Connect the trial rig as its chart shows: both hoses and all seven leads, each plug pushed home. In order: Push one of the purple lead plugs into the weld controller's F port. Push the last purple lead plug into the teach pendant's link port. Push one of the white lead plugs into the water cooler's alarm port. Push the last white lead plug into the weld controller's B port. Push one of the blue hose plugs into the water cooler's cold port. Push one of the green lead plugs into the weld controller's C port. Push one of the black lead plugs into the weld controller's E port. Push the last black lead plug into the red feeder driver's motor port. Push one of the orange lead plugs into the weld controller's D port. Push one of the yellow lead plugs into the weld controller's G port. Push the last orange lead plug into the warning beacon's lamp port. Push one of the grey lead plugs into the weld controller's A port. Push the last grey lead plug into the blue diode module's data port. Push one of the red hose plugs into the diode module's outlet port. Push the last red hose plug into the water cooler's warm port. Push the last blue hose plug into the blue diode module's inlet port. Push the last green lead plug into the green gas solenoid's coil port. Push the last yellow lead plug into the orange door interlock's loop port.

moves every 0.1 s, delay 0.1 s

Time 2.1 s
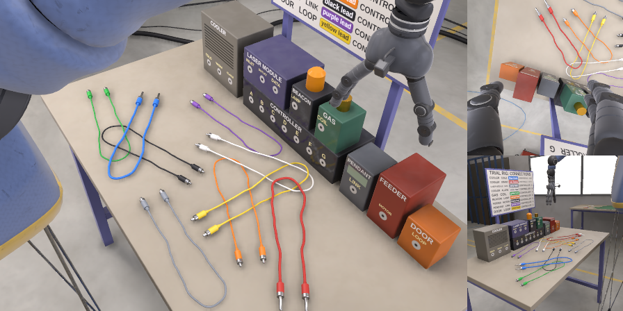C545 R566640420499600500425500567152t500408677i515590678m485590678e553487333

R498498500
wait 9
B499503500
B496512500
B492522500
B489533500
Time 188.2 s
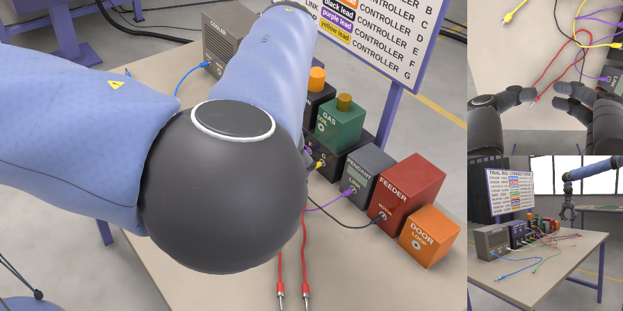C545 R518680397507600495588496547025t500475658i515523660m485523660e488561300

R501536457499528499500e490502481
R501543467499525499500
R500543475500520499500
R499537482501515499500
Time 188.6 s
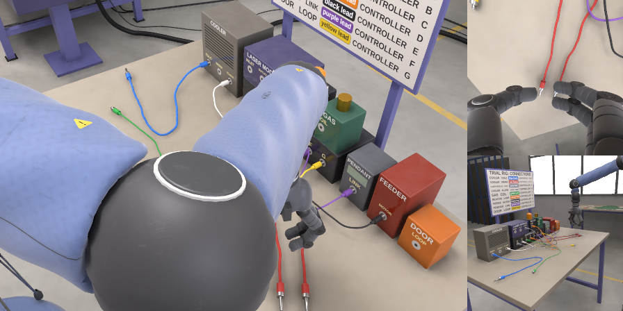C545 R519697379505599491600496507025t500476658i515523660m485523660e485563295

R498529489500510499500
R498522494500506499500
R499514498
R499508499
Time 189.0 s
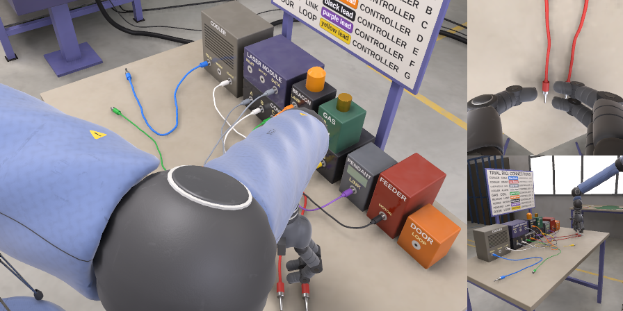C545 R519710375504599490600495493025t500476658i515523660m485523660e486566296

hold
hold
hold
hold
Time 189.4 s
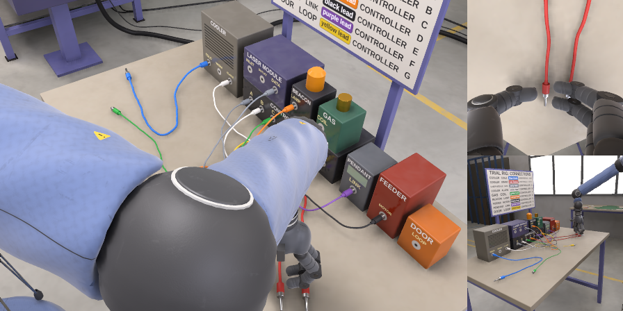C545 R519712375505599491600495493025t500476658i515523660m485523660e486566296

R499499500
R499501500
R498503500
R498503501500499500500
R499503501
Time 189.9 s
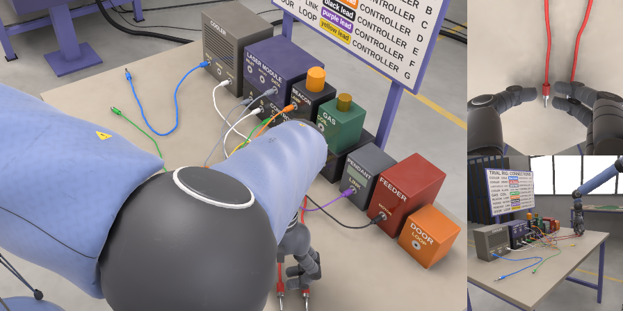C545 R519713375504599491600495494025t500476658i515523660m485523660e486567297

R499503500500499500500
R498504500
R498504500
R499503500
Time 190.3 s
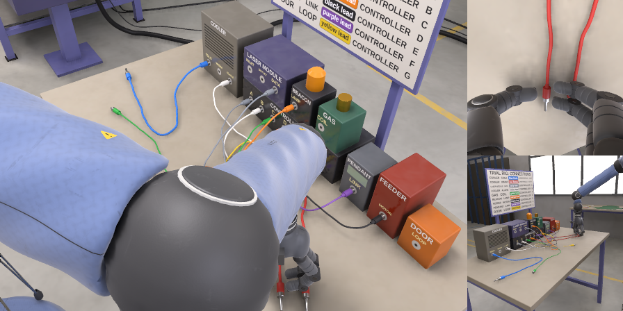C545 R519716375504599491600495495025t500476658i515523660m485523660e487568298

R499503500
R498503500501499500500
R498504500
R499503500
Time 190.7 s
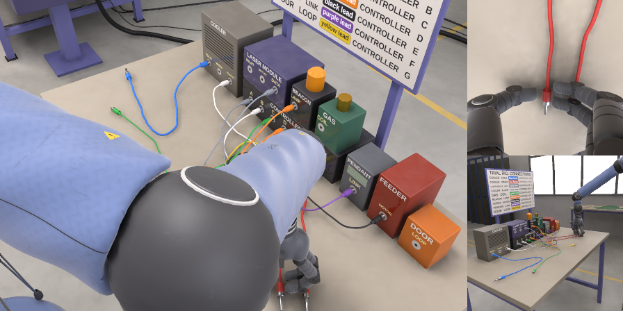C545 R519718375504600491600495496025t500476658i515523660m485523660e487568298

R499501500
hold
hold
hold
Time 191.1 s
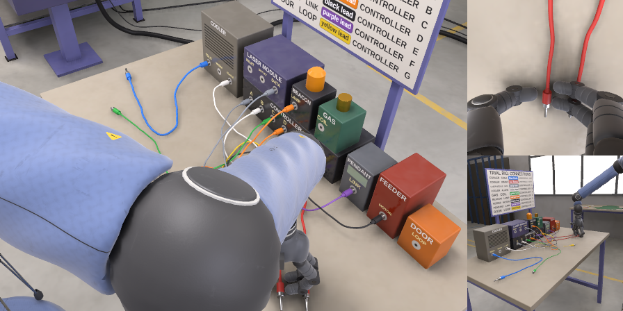C545 R519719375504600491600495496025t500476658i515523660m485523660e487569299

hold
Rt500501500i500499500
Rt500505500i500495500m500496500
hold
Rt500504500i500495500m500495500
Rt500503500i500495500m500495500
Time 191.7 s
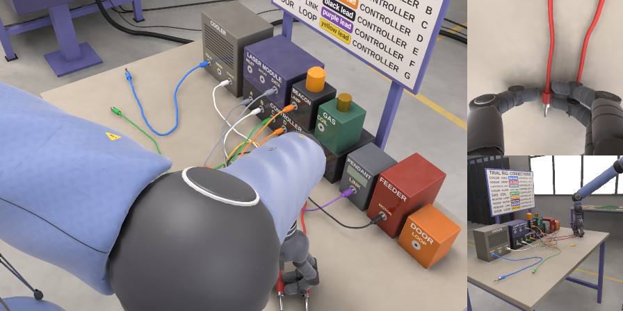C545 R519719375504600491600495496017t500480658i515518660m485520660e487569299

Rt500503500i500495500
Rt500503500i500495500m500496500
Rt500503500i500495500m500501500
Rt500499500i500495500
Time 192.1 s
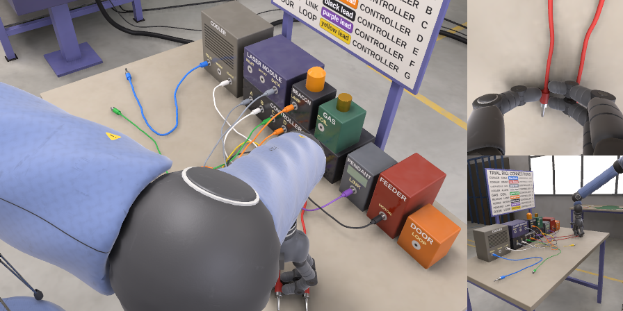C545 R519719375504600491600495496009t500483659i515513660m485515660e487569299

Ri500495500m500501500
Ri500494500
Ri500494500
Ri500494499
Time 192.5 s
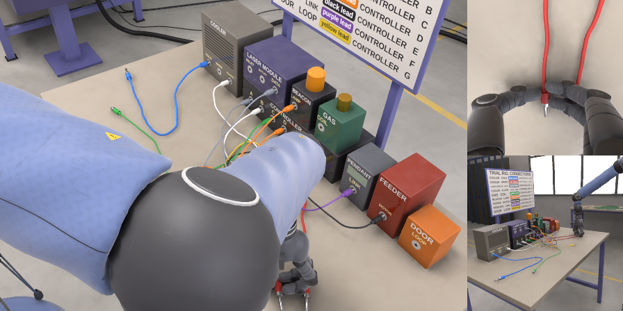C545 R519719375504600491600495496009t500481659i515508661m485517660e487569299

Rt500505498i500497498m500498499
Rm500497499
hold
hold
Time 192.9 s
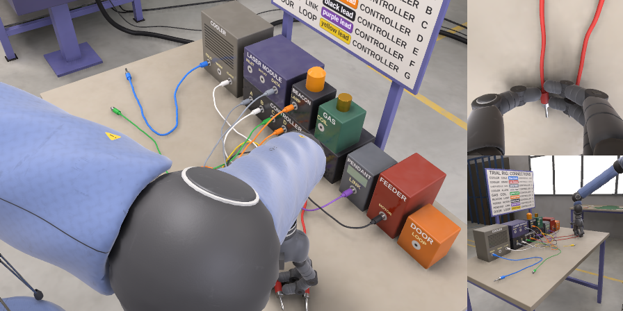C545 R519719375504600491600495496007t500482659i515507661m485517660e487569299

hold
hold
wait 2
R498493500
R497486501
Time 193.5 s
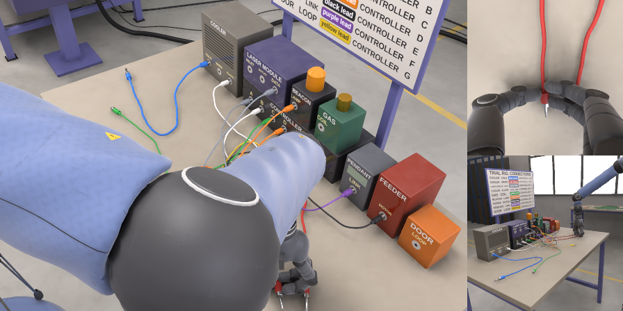C545 R519718375504600491600495496007t500483658i515508661m485516660e487568298

R494479504500498500500
R489475510500495500500e500492498
R479474519499490500500t500505498i500496497m500497499
R470475527499486500500i500495497
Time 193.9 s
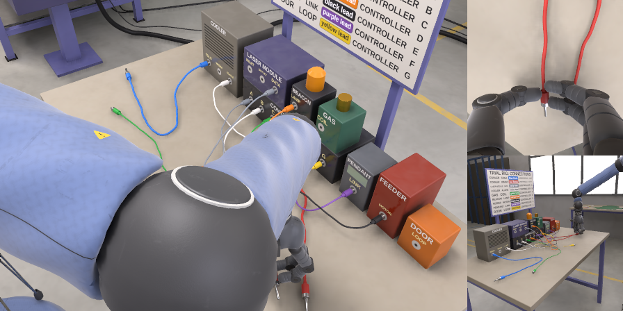C545 R514708380505600492600495504006t500483658i515508661m485516660e486565297

R462477534499482500500t500505498m500496499
R456479539499478501500t500506497i500494497m500496498
R454480541499476501500m500495498e513499525
R454480541500474501500t500507496i500493496
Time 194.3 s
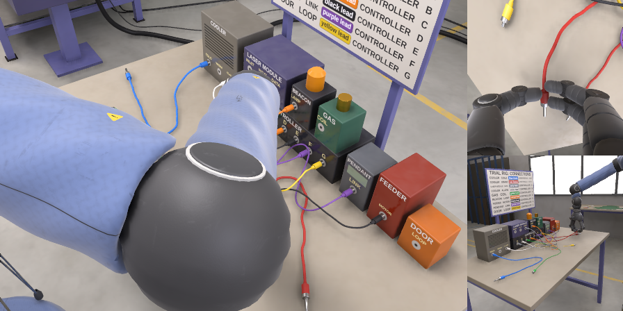C545 R496699396508599493593495536006t500483659i515508661m485515660e490565305

R454479541499472501500i500492496m500495498
R454480541499471501500t500508496m500495497
R456480544499470501500t500509496i500491495m500494497
R460481546499470501500t500509495e515498547
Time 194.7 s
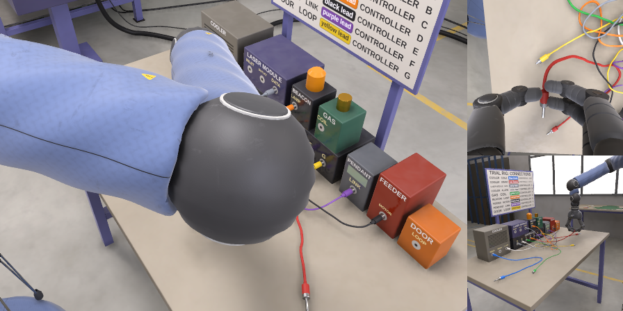C545 R476690415510599496568496573005t500484659i515508662m485515660e497567322

R474482552499470501500t500510495i500490494m500493497
R488484558499469501500
R503488560499469501500t500511494i500489494
R515491560499470501500e506495544
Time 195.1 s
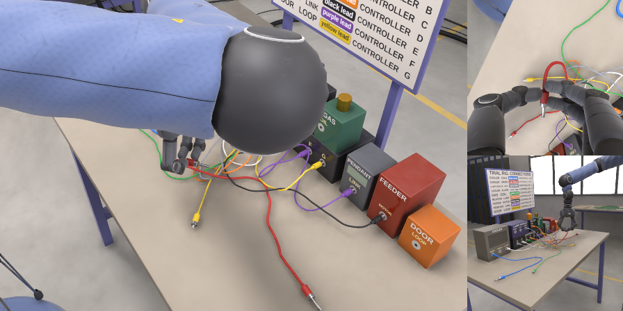C545 R470684440509600499527498596005t500484659i515508662m485515660e502566346

R521492559500470500500t500512493i500488493m500491496e504493541
R522492558500471500500
R522492558500473500500
R522491558500474499500t500513492i500487492m500490495
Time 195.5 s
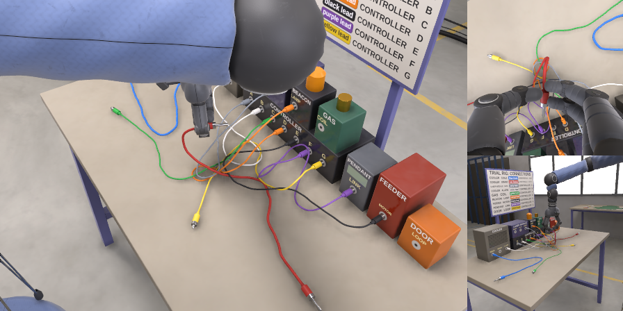C545 R480681466508600502482499598005t500484659i515508662m485515660e503563367

R522493557501476499500e498494540
R521495554501479499500
R521497546501482499500
R520501537501486499500
